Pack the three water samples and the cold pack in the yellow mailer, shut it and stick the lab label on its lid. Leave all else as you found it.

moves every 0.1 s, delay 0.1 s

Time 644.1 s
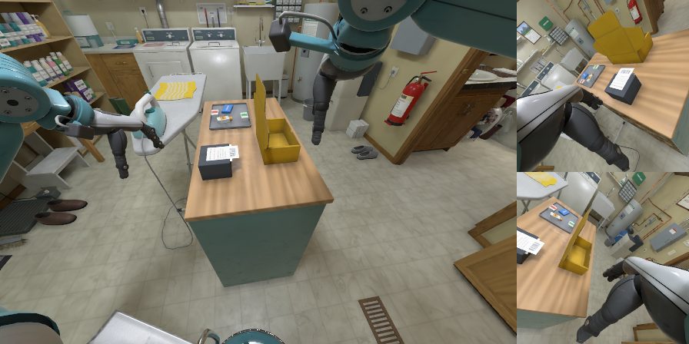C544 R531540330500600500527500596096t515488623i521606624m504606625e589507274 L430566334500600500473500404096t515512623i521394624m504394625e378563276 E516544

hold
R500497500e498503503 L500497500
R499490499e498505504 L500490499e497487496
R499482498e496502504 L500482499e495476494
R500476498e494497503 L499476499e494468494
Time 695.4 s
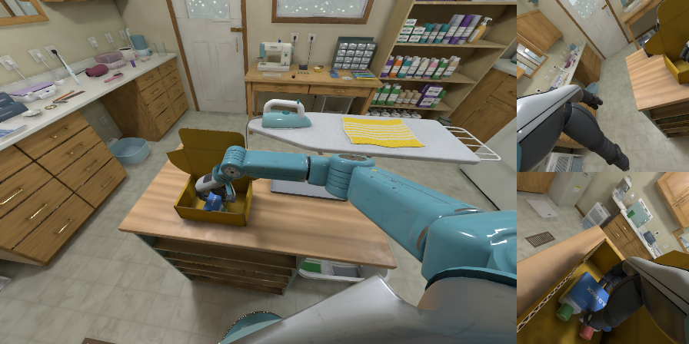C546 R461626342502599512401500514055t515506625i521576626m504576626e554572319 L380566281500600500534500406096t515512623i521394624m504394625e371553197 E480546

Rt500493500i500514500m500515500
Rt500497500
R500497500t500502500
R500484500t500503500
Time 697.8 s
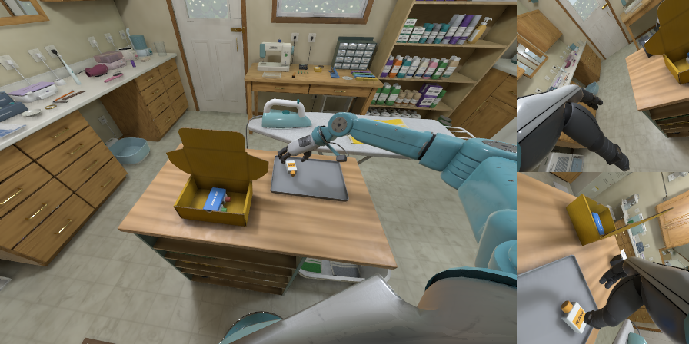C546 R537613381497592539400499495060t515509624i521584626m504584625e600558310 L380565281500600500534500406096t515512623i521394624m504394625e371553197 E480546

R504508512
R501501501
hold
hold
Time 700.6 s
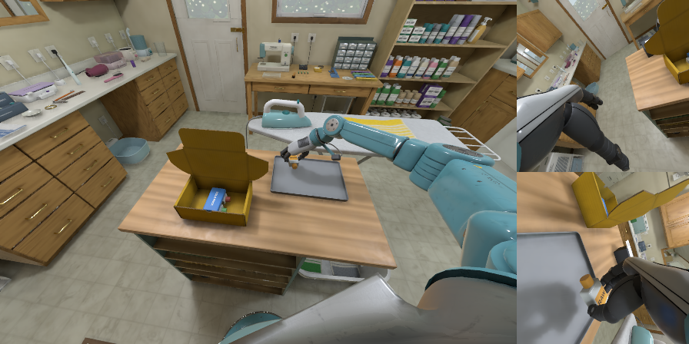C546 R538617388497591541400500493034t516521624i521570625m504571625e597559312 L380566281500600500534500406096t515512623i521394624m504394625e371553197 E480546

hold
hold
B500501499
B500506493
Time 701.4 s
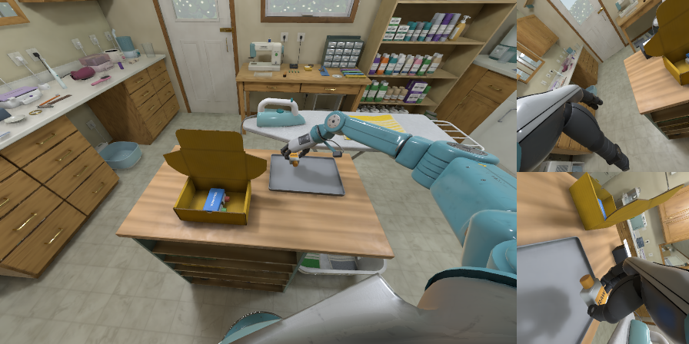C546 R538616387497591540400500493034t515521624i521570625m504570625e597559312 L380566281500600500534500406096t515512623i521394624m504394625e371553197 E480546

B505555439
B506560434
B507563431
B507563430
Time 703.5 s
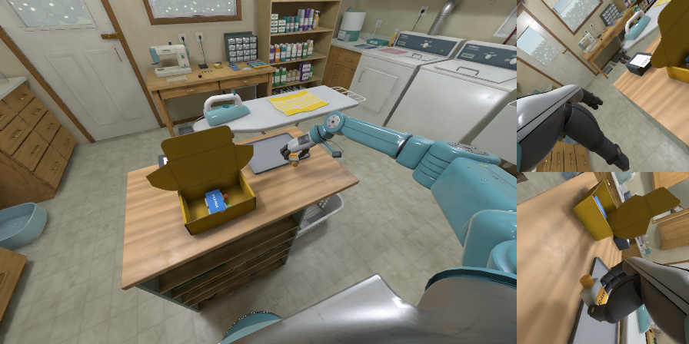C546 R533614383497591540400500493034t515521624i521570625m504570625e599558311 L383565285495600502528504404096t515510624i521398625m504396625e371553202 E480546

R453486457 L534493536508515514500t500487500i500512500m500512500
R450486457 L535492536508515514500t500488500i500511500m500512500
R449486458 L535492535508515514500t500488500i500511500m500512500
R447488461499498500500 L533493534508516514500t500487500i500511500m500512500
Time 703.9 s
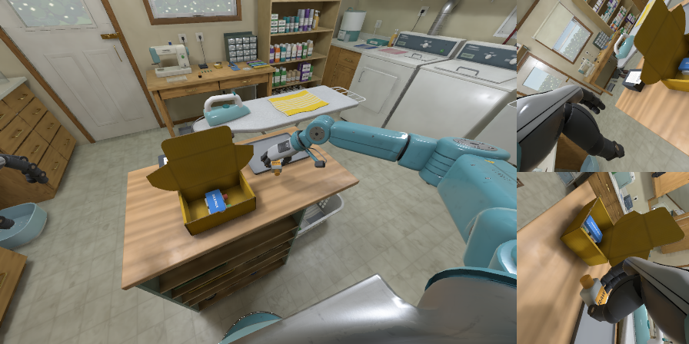C546 R512609365498591541400501493034t515521624i521570625m504570625e597557313 L397562301477596516505518402067t515494624i521413626m504412625e373560223 E480546

R446490464499496500500 L532494533508516514500t500488500i500511500m500512500
R444493468500491501500e464504516 L531496532508515514500t500494500i500503500m500502500
R443495473500485501500 L530497531508515514500t500502500i500501500m500501500
R442497476500482501500 L530497531508517515500t500499500i500502500m500502500
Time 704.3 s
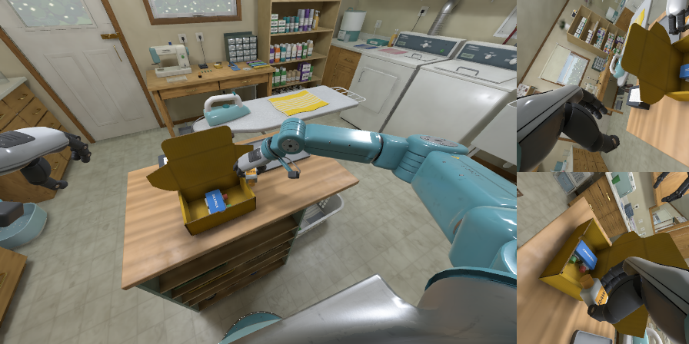C546 R488605350493591540401500483034t515521624i521570625m504570625e581559320 L410559316463587534478527406045t515483624i521423626m504422625e378563237 E480546

R441499479500482501500 L530498531509518516500t500492499i500507499m500505499
R449507483500485500500 L530499531510519516500t500499500i500501500m500501500
R461515487500489500500 L529500531510519517500t500498500i500502500m500501500
R478527492500494501500 L529501530510519517500t500501500i500499500
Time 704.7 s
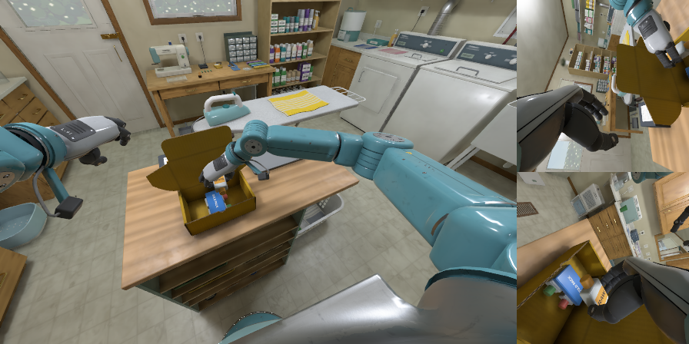C546 R465606342484591537408500460034t515521624i521570625m504570625e562562323 L423558330456571555448529420040t515480624i521426625m504425625e384565246 E480546

R492537497 L528501529510519517500
R499532499 L527502529510519517500
R500519500500500500500t502520495i500488497m500493497 L526502529509519517500
R500509500t501509499i500495499m500497499 L525502528509520517500
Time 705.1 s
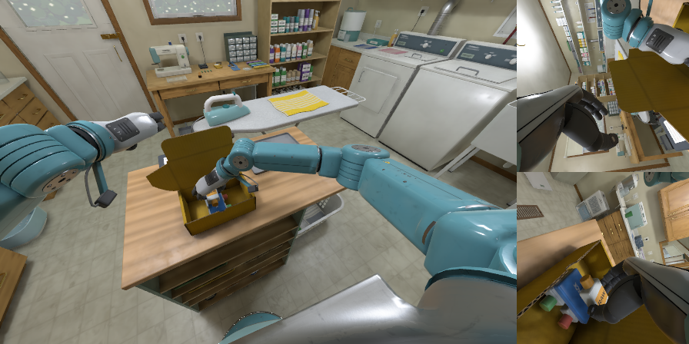C546 R461619340482591536410500457034t515521624i521570625m504570625e559568320 L435558343458550576422522442039t515480624i521426625m504425625e387566251 E480546

R500504500t500499500i500501500m500501500 L524502528509520517500
L524502529510519517500
Rt500499500i500502500m500502500 L524502529509519516500
Rt500498500i500502500m500502500 L516502520506513511500
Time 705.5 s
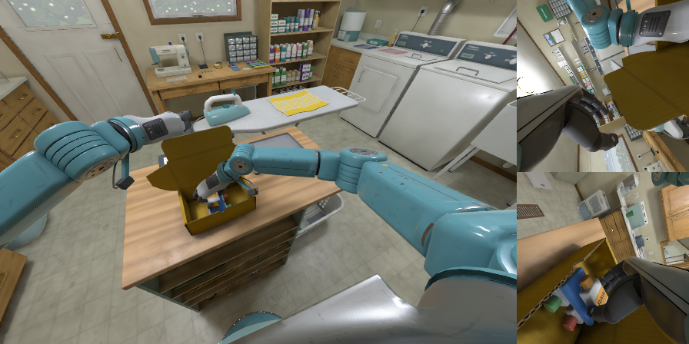C546 R461621341482591536410500457038t516519624i521572625m504572625e559569320 L447558356472529591405505469040t515480624i521426625m504425625e390561257 E480546

R500499500t500496500i500504500m500505500
Rt500495500i500506500m500507500
Rt500497500
Rm500503500
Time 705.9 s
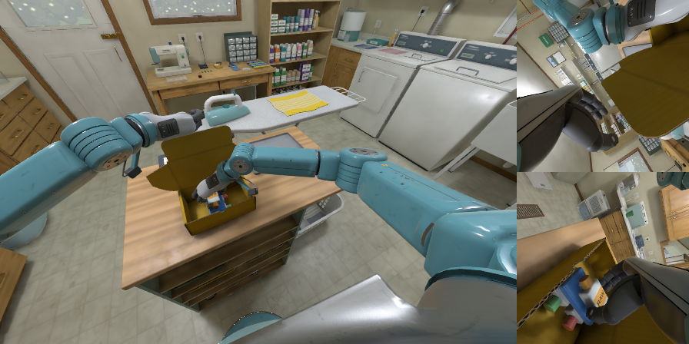C546 R461621341482591536410500457048t515515624i521577625m504578625e559569320 L450558360477524594403500477040t515480624i521426625m504425625e390560258 E480546

R501499500
R501489498e502492504
R502476497t500499500i500502500m500501500
R513469502503498502500t500493500i500507500m500507500
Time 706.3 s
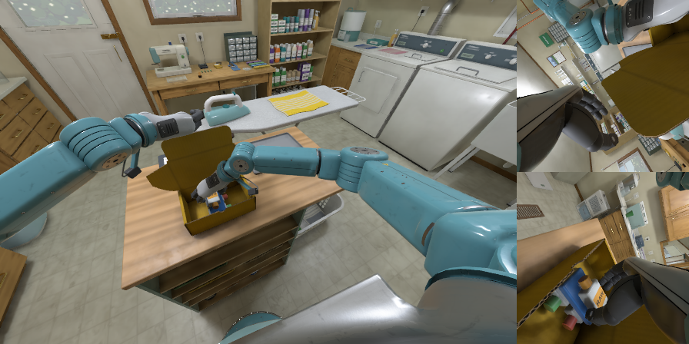C546 R461617340482591536410500457050t515514624i521579625m504579625e560565322 L450557360477524594403500477040t515480624i521426625m504425625e390560258 E480546

R526469510506497504500t500490500i500510500m500510500
R536474518508496506500 L501504500
R540479524509494507500 L502510499
R539483525511492508500 L502512496
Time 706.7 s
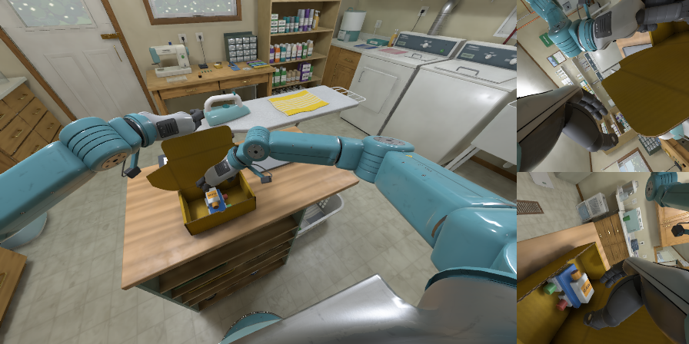C546 R473605345474586544412498453068t515505625i521588625m504589625e576561321 L450559360477524594403500477040t515480624i521426625m504425625e390561258 E480546

R538484524514491510500 L503510493501500500500
R537485522517489514500 L505506488505500501500
R537485522521488516500 L508504484510500503500
R537486523524487517500e530525471 L510505480516500504500
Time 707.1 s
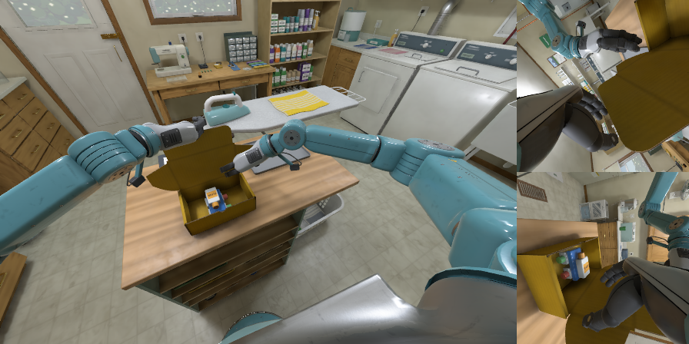C546 R488597356453568556421495439070t515504624i521589625m504589625e594562313 L452562356477519595403500477040t515480624i521426625m504425625e391568254 E480546

R537486524524486518500e519533471 L512508476520500504500
R528490518518489514500 L512511474519500504500
R513495509510495507500 L511513475516500504500
L510517478514500504500
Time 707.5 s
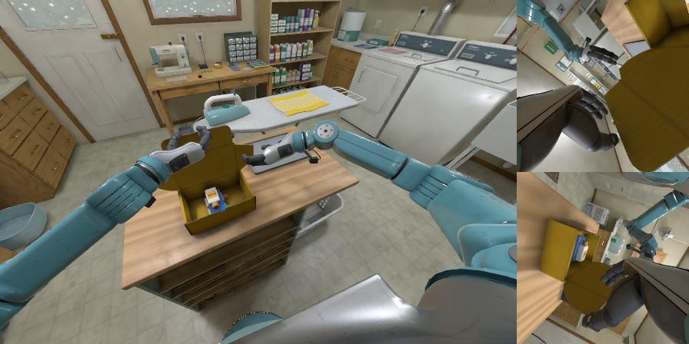C546 R501590364432538562432499426070t515504624i521589625m504589625e600572304 L456565346477493597403500477040t515480624i521426625m504425625e396586243 E480546

L509520481512500503500
L507521485509499502500
L505522489506499501500
L503523494503500501500
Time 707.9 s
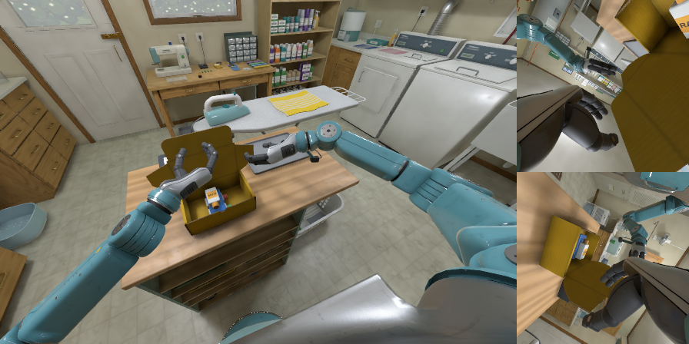C546 R501591364431537563433500426070t515504624i521589625m504589625e600572304 L460573338477477595403500477040t515480624i521426625m504425625e406600231 E480546

L501522498
L498521500
L496519500
L496514500
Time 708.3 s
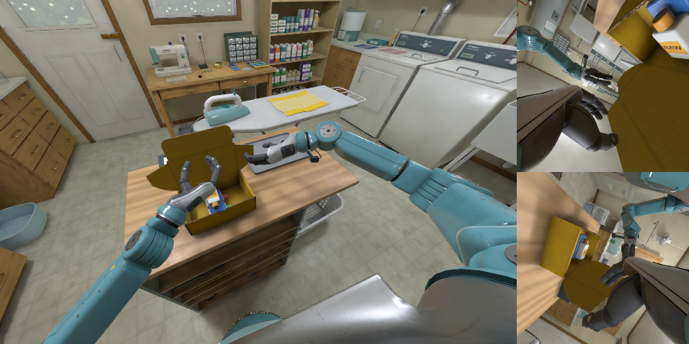C546 R501591364432537563433500426070t515504624i521589625m504589625e600572304 L460582337478476594403500477040t515480624i521426625m504425625e411604225 E480546

L497509501
L501501501
L504492501
L505480499
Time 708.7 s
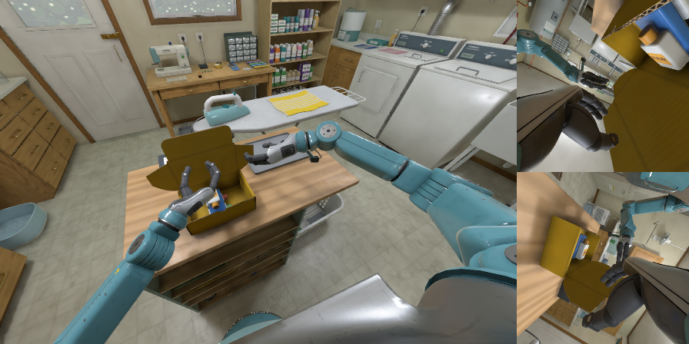C546 R501591364432537563433500426070t515504624i521589625m504589625e600572304 L459584337478476594403500477040t515480624i521426625m504425625e411604225 E480546

L503470498t500501500i500499500m500499500
L492466496t500507500i500493500m500494500
L475468494t500512500i500488500m500488500
L464476487496501499500t500514500i500487500m500487500
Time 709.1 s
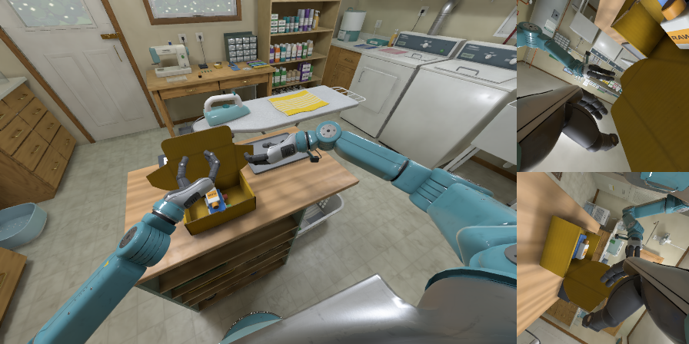C546 R501591364431537563433500426070t515504624i521589625m504589625e600572304 L458572336478476594403500477046t515484624i521422625m504422625e400596229 E480546

L460486478491503498500i500491500
L461496472485504498500
L464503471481505497500
L468512479480506497500
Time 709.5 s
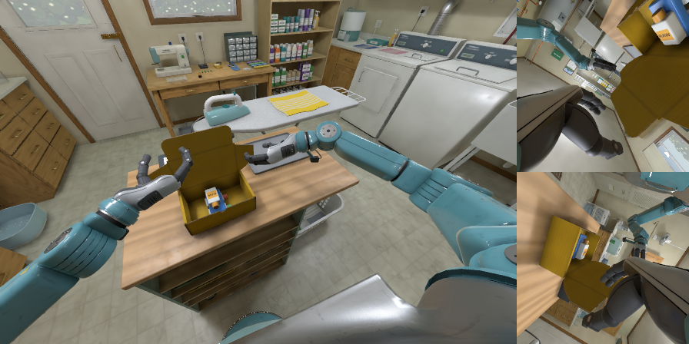C546 R501591364431537563433500426070t515504624i521589625m504589625e600572304 L441568327481492598402499481069t515495624i521411625m504411625e379575219 E480546

L472520490481506497500
L474528502483505497500
L476535513484504498500
L480537519485504498500
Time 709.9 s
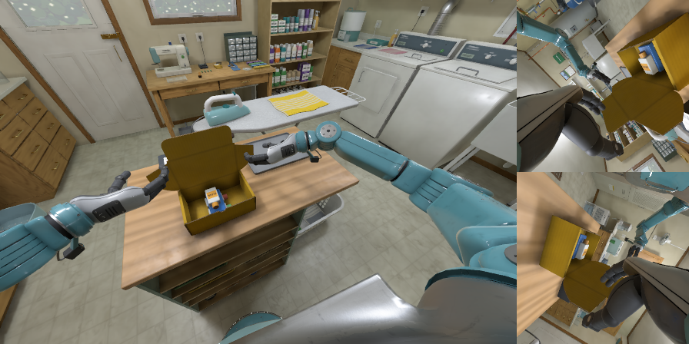C546 R501591364432537563432500426070t515504624i521589625m504589625e600572304 L430578324489519598401499489069t515496624i521411625m504411625e371556217 E480546

L484534521486504498500
L487528518488503499500
L493515510493501500500
hold
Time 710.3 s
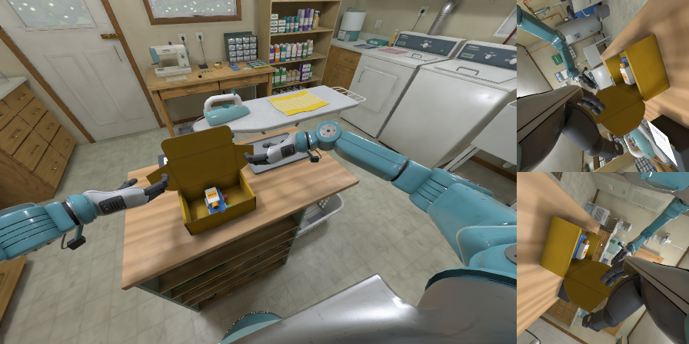C546 R501591364432537563432500426070t515504624i521589625m504589625e600572304 L423592332495536593400500494069t515496624i521411625m504411625e371545228 E480546

hold
hold
hold
hold
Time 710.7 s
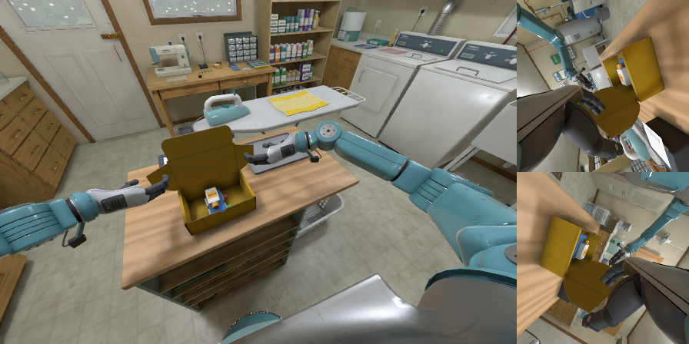C546 R501591364432537563433500426070t515504624i521589625m504589625e600572304 L423592332494537593400500494069t515496624i521411625m504411625e371545228 E480546

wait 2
L506479503499498500500t500494500i500505500m500504500
L511458506498497499500t500488500i500511500m500510500
R501500501 L513449507497496499500t500486500i500513500m500512500
L513450507497496500500t500499500i500503500m500504500
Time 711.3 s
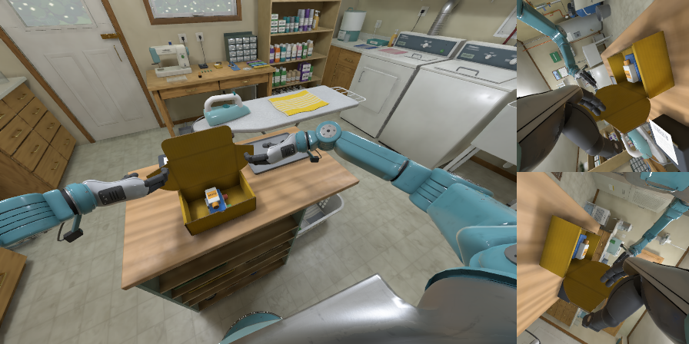C546 R501591364432537563433500426070t515504624i521589625m504589625e600572304 L426581333492539592400500491055t515488624i521418625m504417625e371535230 E480546

R500500500 L513454509497496500500t500492500i500505500m500502500
L514460513497496499500t499500500i500502500m500502500
L516470518497496499500t500496500i500504500m500505500
L518479523497496500500t500496500i500504500m500503500
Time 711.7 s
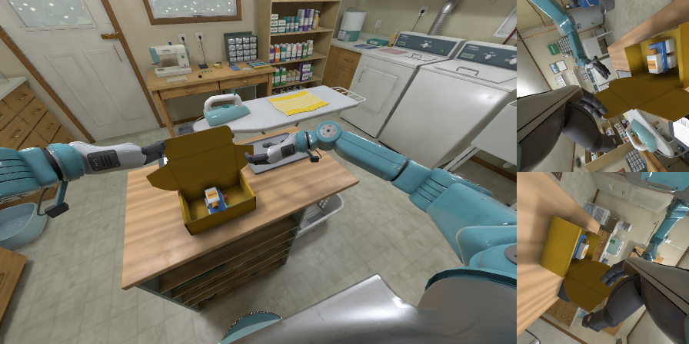C546 R501591365432537563433500426070t515504624i521589625m504589625e600572304 L432562338487543589401501485044t515483624i521424625m504422625e375521237 E480546

L520490529498497500500t501483497i500511498m500505499
L521499534498497500500t500498500i500502500m500501500
L521507537498497500500t500503500i500498500
L523509537498497499500i500494501
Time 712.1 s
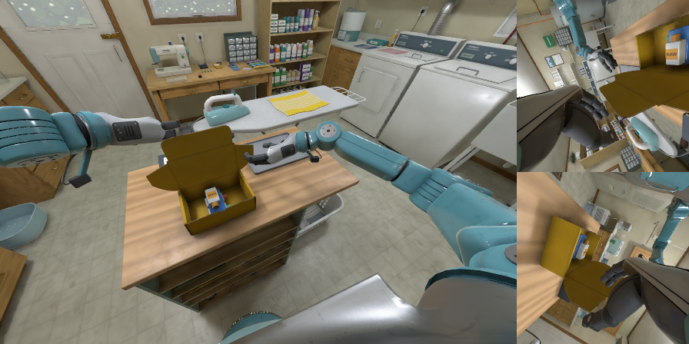C546 R501591365432537563432500426070t515504624i521589625m504589625e600572304 L440559351482547587402500480031t515474623i521430625m504426625e384519252 E480546

L523509533499498499500
L521507525500498500500
L514506511
L507506499
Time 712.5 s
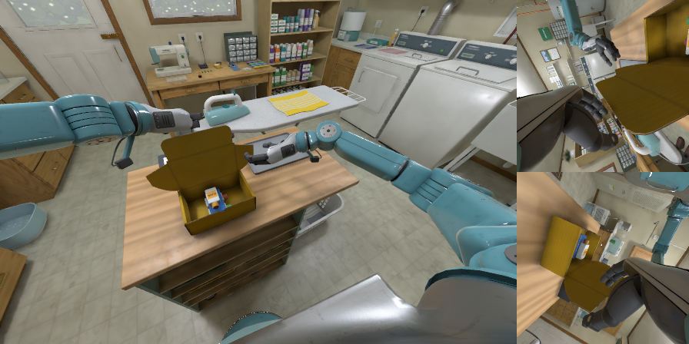C546 R501591365432537563432500426070t515504624i521589625m504589625e600572304 L450563363479548585403500477040t515480624i521426625m504426625e392523263 E480546

L504504492501501500500
L504503490503501500500
L506503488504500501500
L507503486505500501500
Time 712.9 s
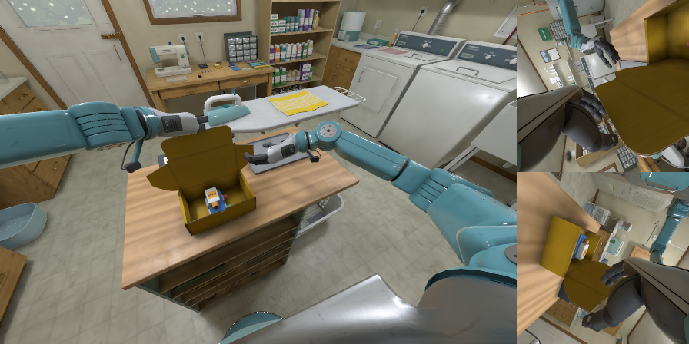C546 R501591365431537563433500426070t515504624i521589625m504589625e600572304 L452564360480546586403500477040t515481624i521426625m504426625e390528262 E480546

L507504484509500502500
L507505484513500503500
L506506485515500504500
L506507486515500504500i501500500
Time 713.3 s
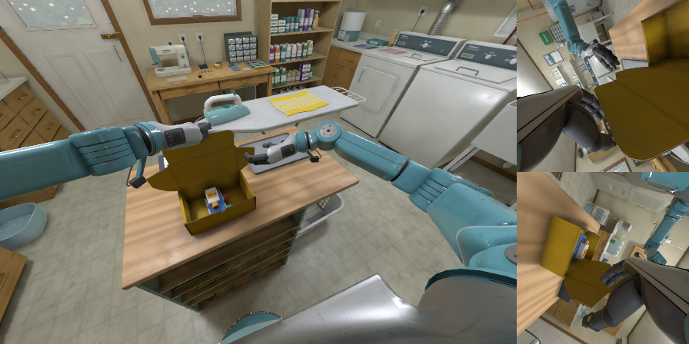C546 R501591365431537563433500426070t515504624i521589625m504589625e600572304 L455565354478532592403501477040t515481624i520426625m504426625e386542259 E480546

L507509486516500505500
L507510486517500505500
L506512487517500505500i502500500e503540488
L505514489516499505500e504536488
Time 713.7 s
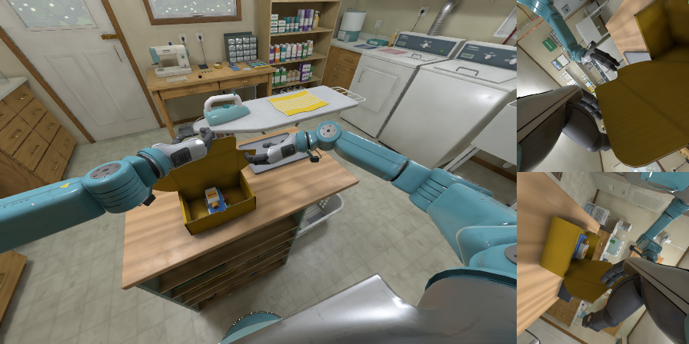C546 R501591365431537563433500426070t515504624i521589625m504589625e600572304 L458565348478508597403501477040t515481624i520426625m504426625e386559254 E480546

L502512494510499504500e504524492
hold
L499509502i503500501
hold
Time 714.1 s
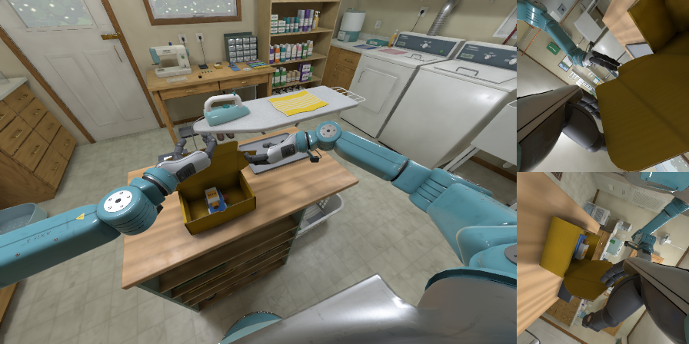C546 R501591365432537563433500426070t515504624i521589625m504589625e599572305 L459566345477495597403502477040t515481624i519426625m504426625e387564252 E480546

Lt500500501i504500501
L499510503i504501500
L498511503i504501500
L498513503t501500500i505501500
L498513503i505501500
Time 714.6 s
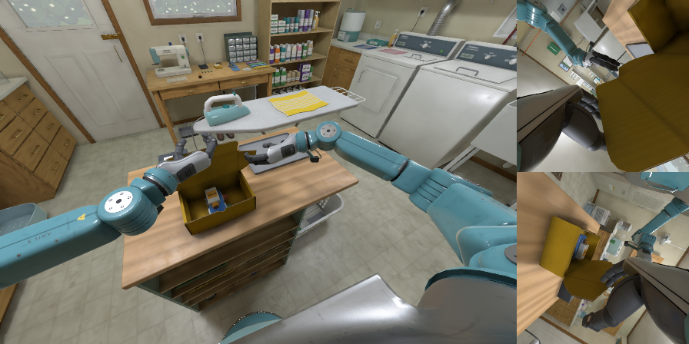C546 R501591365431537563433500426070t515504624i521589625m504589625e599572305 L459566345477495597403502478040t515481625i520425626m504426625e387565252 E480546

hold
hold
hold
hold
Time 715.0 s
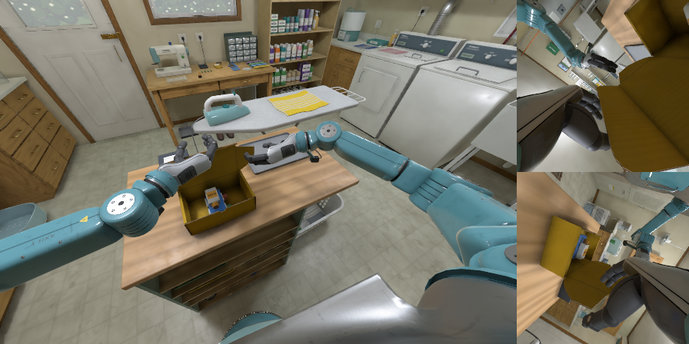C546 R501591365432537563433500426070t515504624i521589625m504589625e600572304 L459568345477496597403502477040t515481625i523426626m504426625e387565252 E480546

L501510493508500503500i501500499
L503516486515500505500
L504522485514500505500
L504523489509499504500i500501500
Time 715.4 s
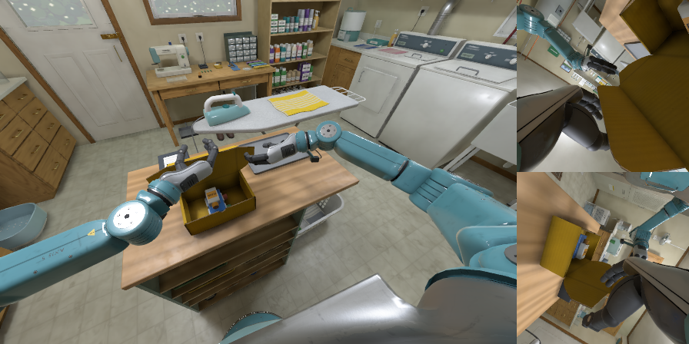C546 R501591365431537563433500426070t515504624i521589625m504589625e600572304 L460571341478482596403501477041t515481625i524425625m504426625e390577246 E480546

L502524493
L500524496501500502500i499502500
L497523499e503509493
L495521500i499503500e501506494
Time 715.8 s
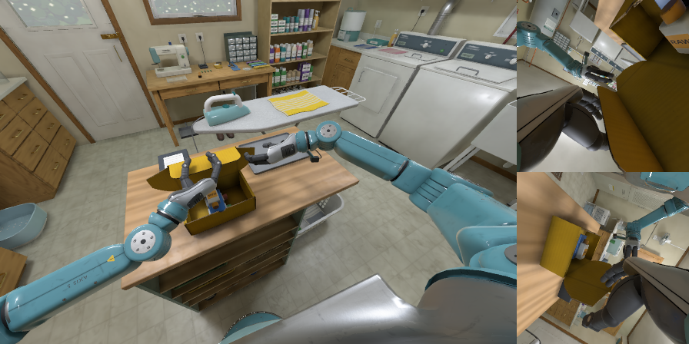C546 R501591365431537563433500426070t515504624i521589625m504589625e599572304 L461580338477476594403501477041t515481625i523424625m504426625e392583241 E480546

L495517502e501504495
L497513502i499503501e502504497
L499509502e502503499
Le501501500
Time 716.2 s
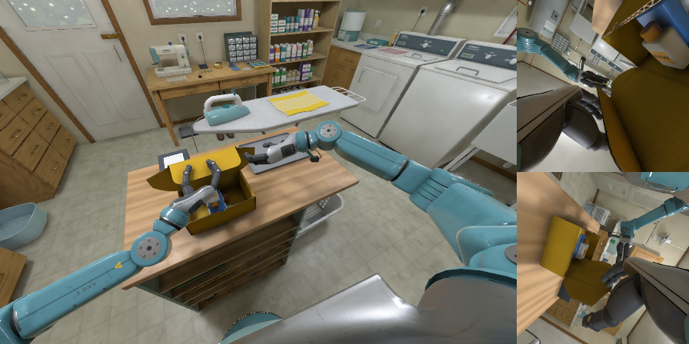C546 R501590365432537563432500426070t515504624i521589625m504589625e600572304 L459585338478476594403500477040t515481625i521426626m504426625e393585240 E480546

L502497500
L505487499i500501499
L504475499500500500500
L500467500t500501500i500497500m500498500
